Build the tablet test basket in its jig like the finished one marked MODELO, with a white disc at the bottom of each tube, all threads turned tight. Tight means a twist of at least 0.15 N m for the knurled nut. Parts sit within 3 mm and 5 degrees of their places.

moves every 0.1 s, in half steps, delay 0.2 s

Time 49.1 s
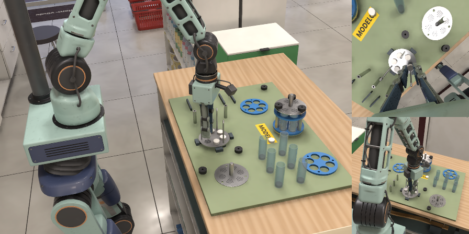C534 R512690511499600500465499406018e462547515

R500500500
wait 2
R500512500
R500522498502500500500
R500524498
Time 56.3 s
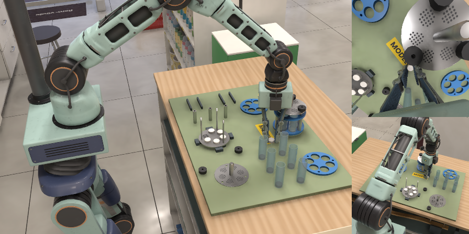C534 R562699510500600500599500485018e493575503

hold
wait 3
R500496500
R498488500
R486470502500502500500
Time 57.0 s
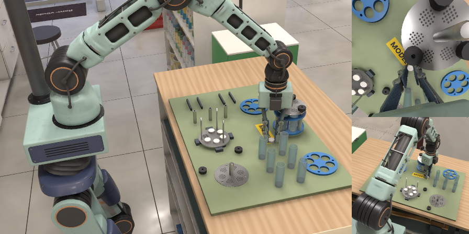C534 R562699510500600500599500485018e493575503

R472452504500506502500
R449440507500508502500
R427436512500508502500
R413438514500508500500
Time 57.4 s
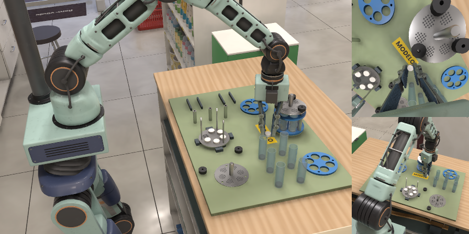C534 R558692511500600500598500482018e490570503

R405444515500508502500
R403454516500508502500
R401462516500508502500
R397474517498508502500
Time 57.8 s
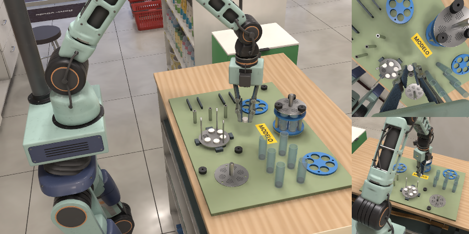C534 R541680513501600500597499477018e474554504

R399488516499508504500
R415512514501508504500
R437538511500508502500
R464564505
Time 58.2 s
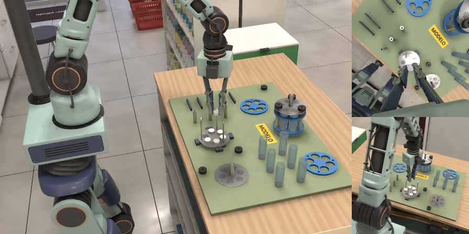C534 R519674517500600499596499471018e456543505

R486574502
R500560500
R500538500
R500518500
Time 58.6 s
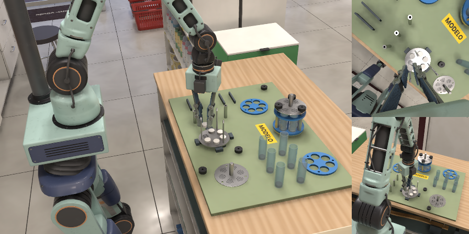C534 R510688518499600499595501468018e460545507

R500506500
hold
R500500500
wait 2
R500512500
R500522500
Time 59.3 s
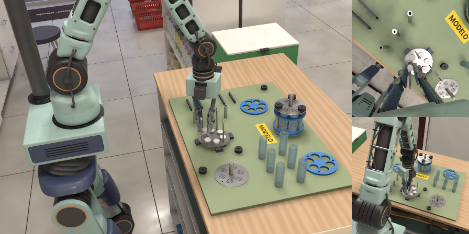C534 R510691518499600499595500468018e464547508

R500524500
R500518500
hold
R500502500500500502510
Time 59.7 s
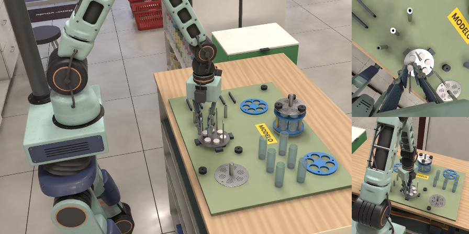C534 R510695518499600499595500468018e467549508

hold
hold
hold
hold
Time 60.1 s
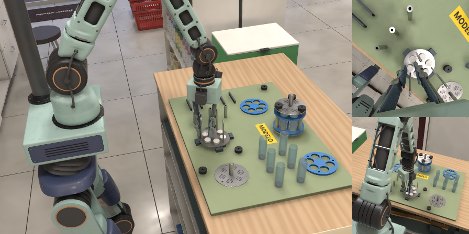C534 R510696518499600499595501468025e468550508

hold
R500486500
R500466500500502500506
R496442499500510498500
R495424497500518500514
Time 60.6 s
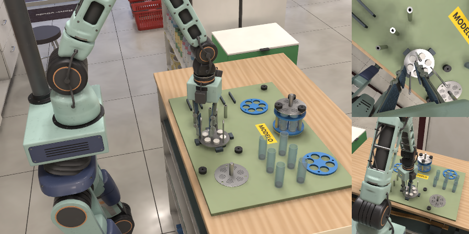C534 R510694518499600499595501468028e467549508

R503410490500524500500
R518406483500526500511
R537414477500526500500
R560426467500528500510
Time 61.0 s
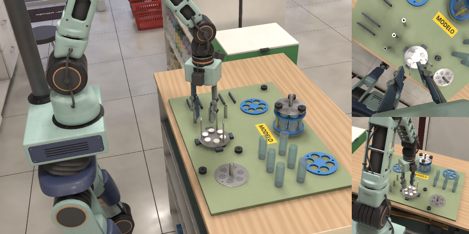C534 R510677516500600500589500455045e454542506

R577448461500528502500
R587470457500526502510
R593486455500528500500
R595498456500528498511
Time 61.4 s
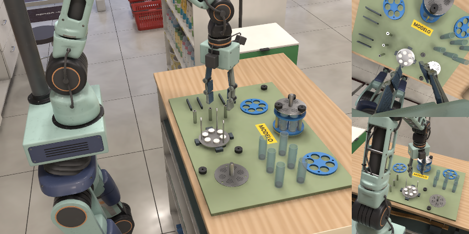C534 R524662509499600500578501437060e452541503

R597508456500528498500
R595518458500526498511e575548502
R591524459500526498500
R591528461500526498510
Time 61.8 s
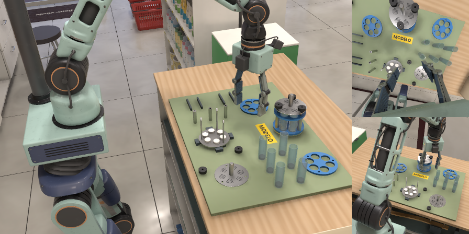C534 R545662500499600500563501422077e466548502

R591534461500528498500
R589540461498528498510
R588546463500528498500
R586550464499526496511
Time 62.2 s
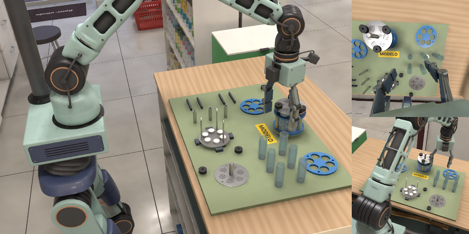C534 R562668492499600501548501412091e483562501

R582558464499526496500
R574562469500526498508
R561566475500524498500
R546562481499518496500
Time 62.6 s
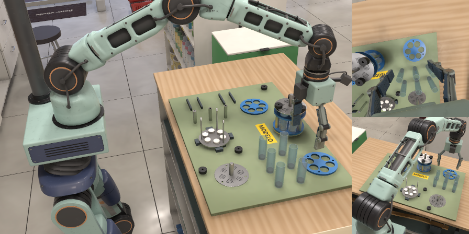C534 R583680484499600500527501404109e498583497

R527546490499510496500
R512528496
R504514499
hold
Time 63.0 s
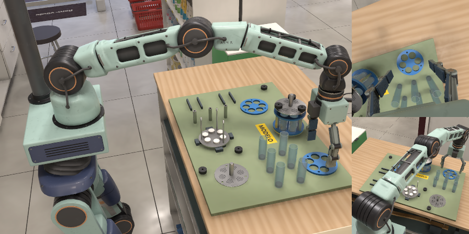C534 R591692480499600500516500401113e506604493

hold
hold
R500500500
hold
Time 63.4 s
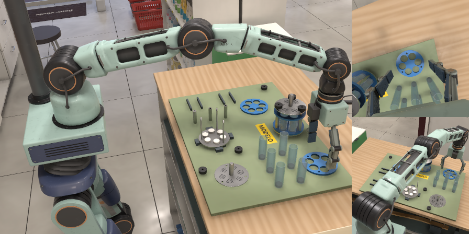C534 R591693480500600500516500401113e506605493

hold
R502512500
R502524500
R502532500
R502530502
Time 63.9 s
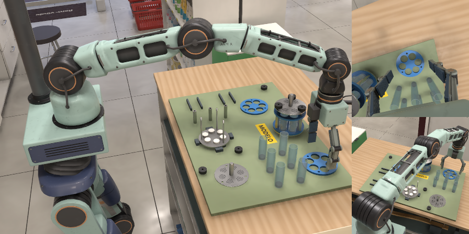C534 R591694480500600500516500401113e506605493

R502524502
R500518500
R500508500
R500502500
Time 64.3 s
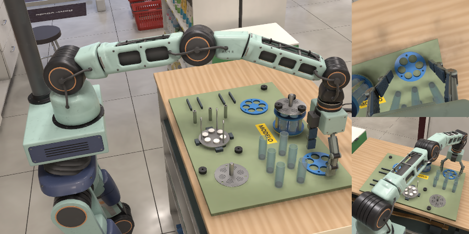C534 R592700480500600500516500401113e507610492

hold
R500500500500500500493
hold
hold
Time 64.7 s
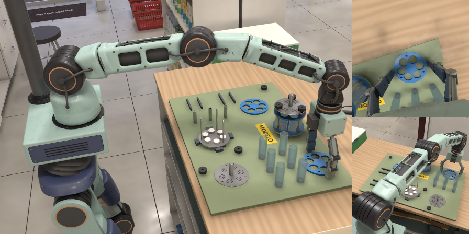C534 R592701480500600500516500401113e507610492

hold
R502500500500500500483
hold
hold
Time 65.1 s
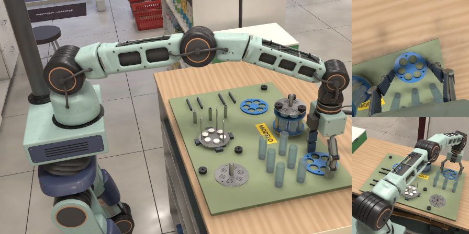C534 R592701480500600500516500401104e507610492

hold
hold
hold
hold
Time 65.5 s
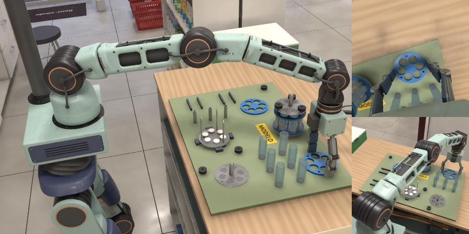C534 R592701480500600500516500401098e507611492

hold
R500496500
R498486500
R498466500500508500500
R496444503500516500500
R487422506500522502500
R477408509500526502500
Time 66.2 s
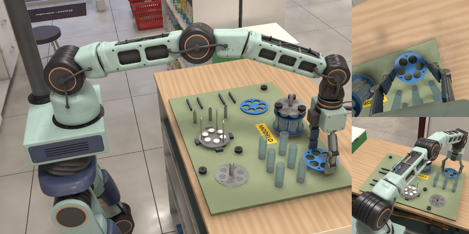C534 R592696480500600500512500401098e506608493

R464404515500530500500
R449412523500532500500
R434426532500532502500
R422440535500530502500
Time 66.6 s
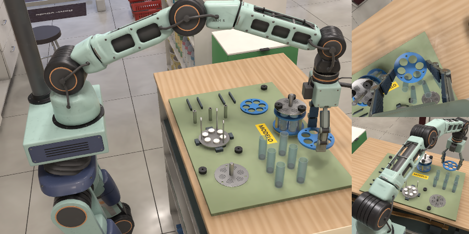C534 R587679482500600500494500400098e502591496

R412456537500530502500
R405470542500532502500
R403486542501530504500
R401496544501530504500e431442538
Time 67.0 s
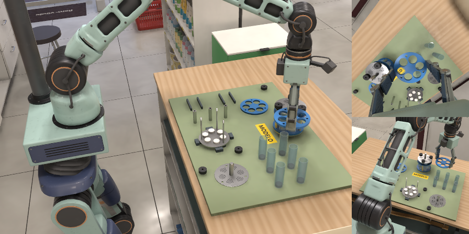C534 R568665491501600500467501405098e488567504

R401504542498532502500
R401510544498532502500
R403518542500530502500
R405524542500530502500
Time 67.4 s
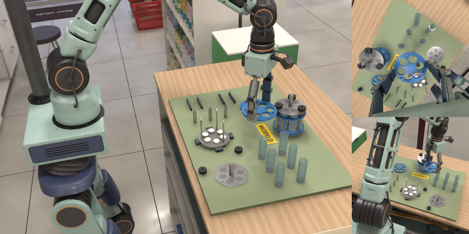C534 R546664500501600499446500416098e471553511

R411528541500530502500
R418532538500528502500
R439530527500518502500
R460522518500508502500
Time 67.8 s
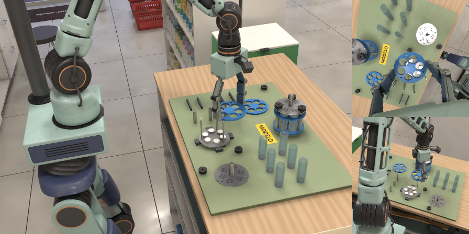C534 R526670509501600499428500431098e458545515

R481512509
hold
R500502500
hold
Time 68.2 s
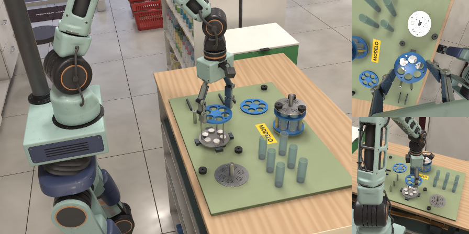C534 R519674512500600499424500435098e454544516

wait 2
R500500502
R499502506
R497502508
R495502509
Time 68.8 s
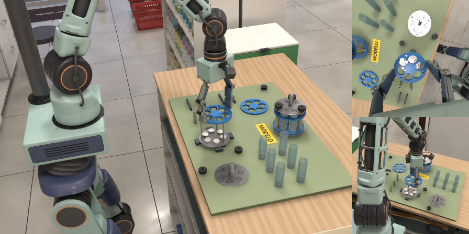C534 R518674512500600500424499435098e455544516

R495502509
R495504509
R497504508
R497506507
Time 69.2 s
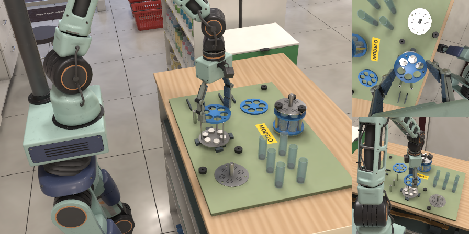C534 R518674514500600500424499435098e454544517

R498508502
R500510500
R500510500
R500510500
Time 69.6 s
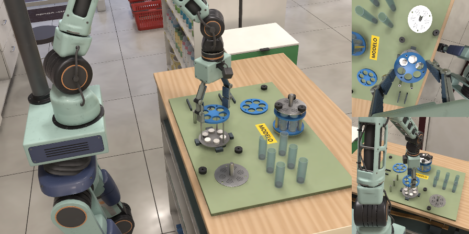C534 R517676516500600500424499435098e455544517

R500510500
R500510500
R500510500
R500510500
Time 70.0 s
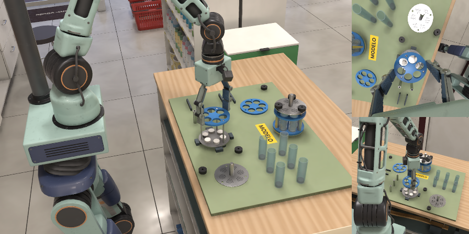C534 R517678516500600500424499435098e456545518

R500508500
hold
hold
hold
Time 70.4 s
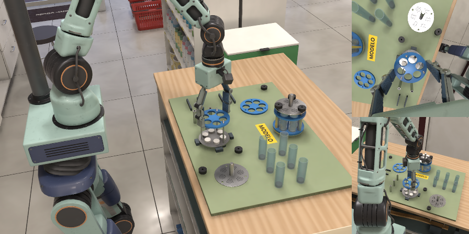C534 R517680516500600500424499435098e457546518

hold
R500514500
R500528500
R500542500
R500550498
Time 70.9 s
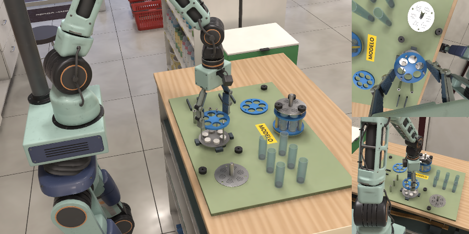C534 R517682516499600500424499435098e458546519

R500550500
R500542500
R500530500
R500520500
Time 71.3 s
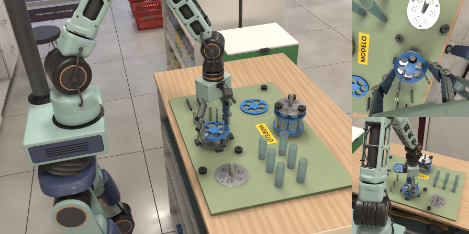C534 R517692516499600499424499435098e465551520

R500516500
R500514500
hold
hold
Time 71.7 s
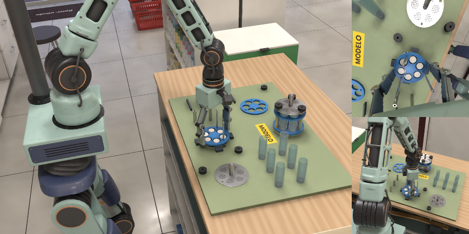C534 R517697515500600500424499435098e469554521

hold
R500500500500500500511
hold
hold
hold
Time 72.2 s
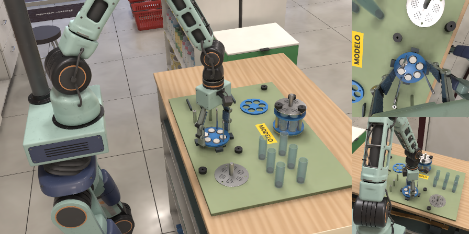C534 R517698515500600499424499435098e470554521

R500492500
R500476500
R498454502
R498430502
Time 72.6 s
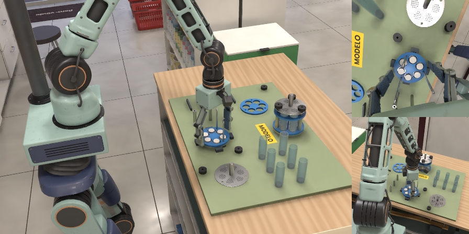C534 R517697515500600500424499435109e469554521

R495416509500500500490
R490406518
R482416531500500500472
R474440546
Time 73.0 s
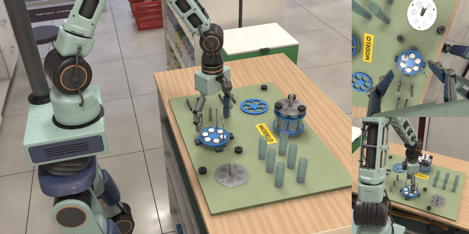C534 R517686516500600500424500435109e459547519

R468474561500500502464
R462510574
R462538574500500502466
R465556568
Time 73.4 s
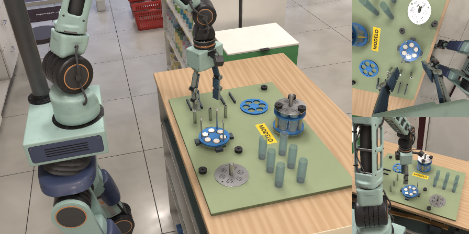C534 R511670526500600500424500435069e446541518

R475554550500500500481
R482544531
R492526515
R499512506
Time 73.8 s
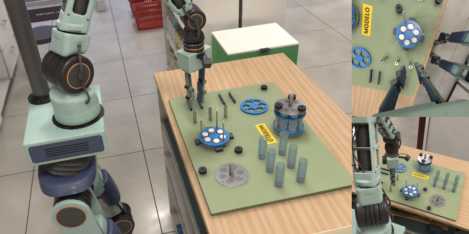C534 R504680540500600499424499435030e448544525

hold
R500500500
hold
hold
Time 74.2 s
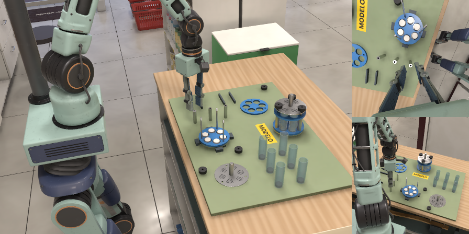C534 R503684542500600500424499435030e450545528

hold
R500512500
R500526500
R500534500
R498534498
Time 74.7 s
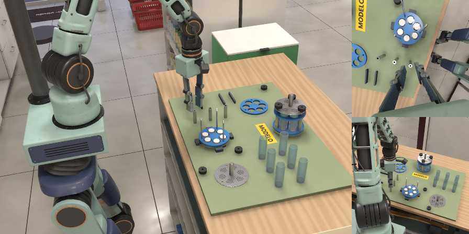C534 R503685542500600500424500435030e451546528

R500526498
R500518500
R500510502
hold
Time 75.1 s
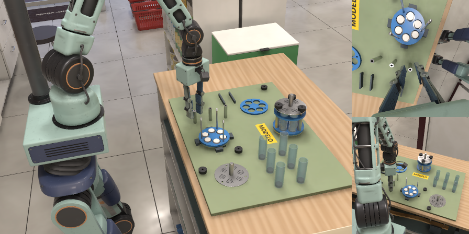C534 R503692542500600500424499435030e455549530

hold
R500498498500500500476
hold
R500500500
hold
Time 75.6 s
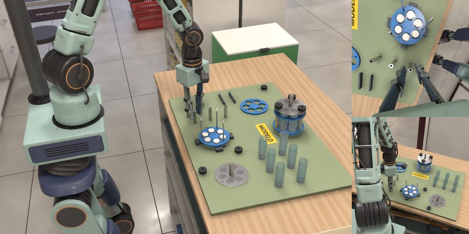C534 R503693542500600500424500435030e456549531

hold
hold
hold
hold
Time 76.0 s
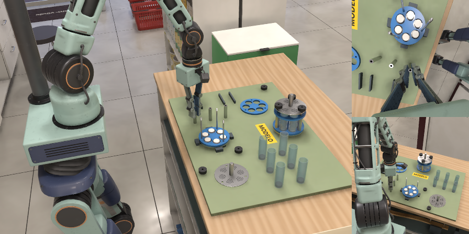C534 R503693542500600500424499435010e456549531

R500482500
R502462498
R507454491
R516452484
R530444471
